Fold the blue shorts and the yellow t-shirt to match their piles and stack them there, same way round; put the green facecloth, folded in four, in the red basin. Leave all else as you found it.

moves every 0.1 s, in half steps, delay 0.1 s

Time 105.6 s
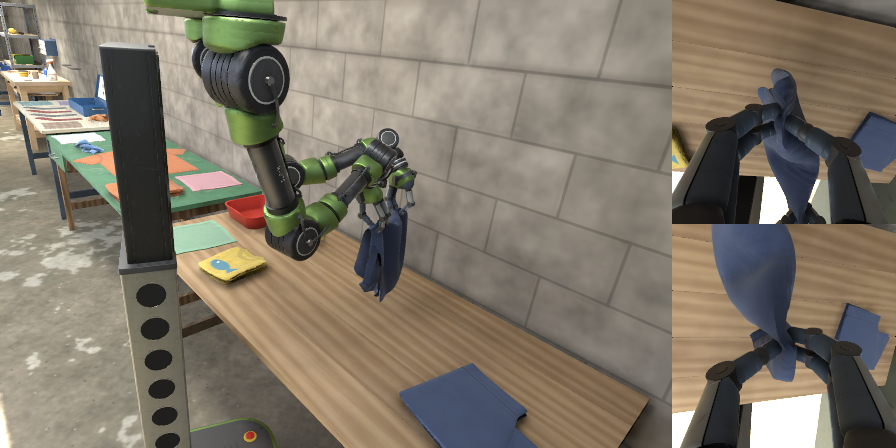C523 R540628549532595500573476436003t500491642i512511645m488511645e481606480 L563628587507600500569495428002t500508641i512489645m488488645e467597574

hold
R513496494497494491500 L514498502500496500500
R530494488494488485500 L529496509498490498500
R545492485491482480500 L541494512498486498500
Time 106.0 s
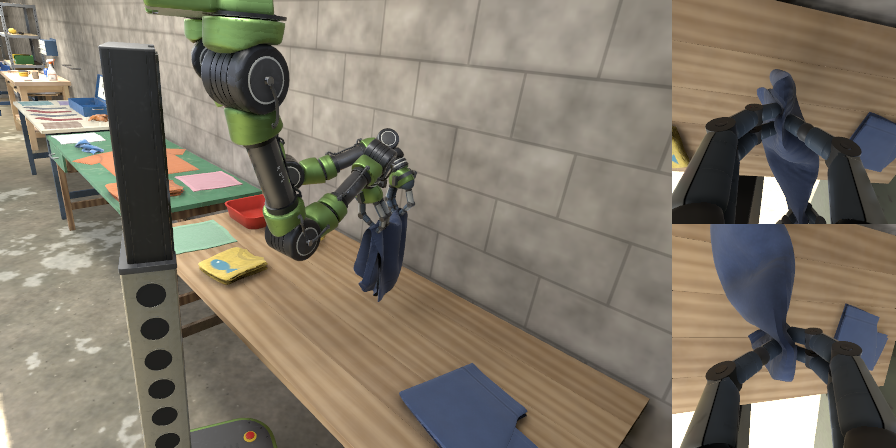C523 R540628549534594500573474437003t500491642i512511645m488511645e481606480 L564628587507600500570495428002t500508641i512489645m488488645e467597574

R551494482489480480500 L545492513499482496500
R551494482489478480500 L547492513499480494500
R551494482489478480500 L543492513499480494500
R547494481489480480500 L539490510499478494500
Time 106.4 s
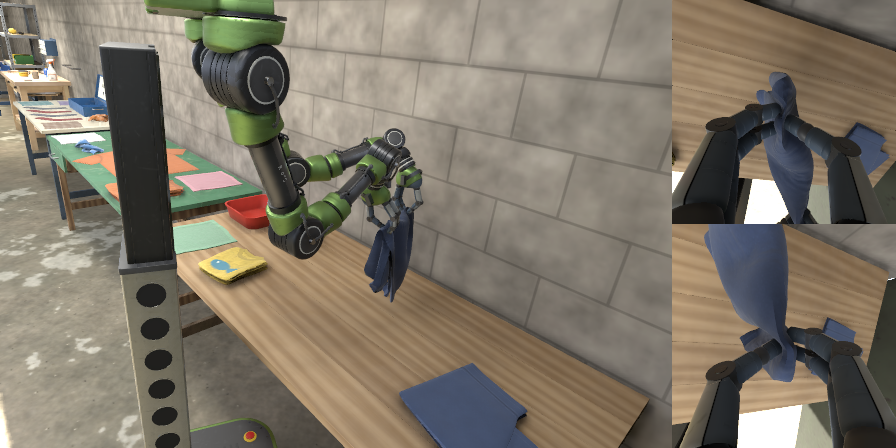C523 R549627547543590499576463446002t500491642i512511645m488511645e483605480 L571628589509600500576493435002t500508641i512489645m488488645e471594575

R545494483489480482500 L533490509497478493500
R545494485490482484500 L525490506497478493500
R545494487490482484500 L519490505497480493500
R543492486492482485500 L512492502499480494500
